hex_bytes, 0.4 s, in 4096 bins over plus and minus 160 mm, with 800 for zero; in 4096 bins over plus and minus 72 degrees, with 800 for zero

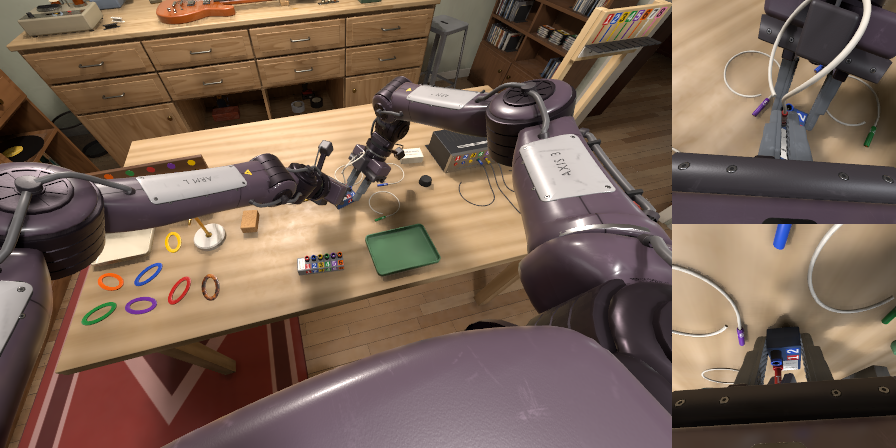R 36 557 515, -45 84 -28, 54 1 -84, 34. L 7 525 502, 46 67 58, 79 0 -62, 5. Camera 581, -2 81 59, 100 2 0

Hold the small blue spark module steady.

8068077ED8018007FB8007DD80D81C805800803CE5
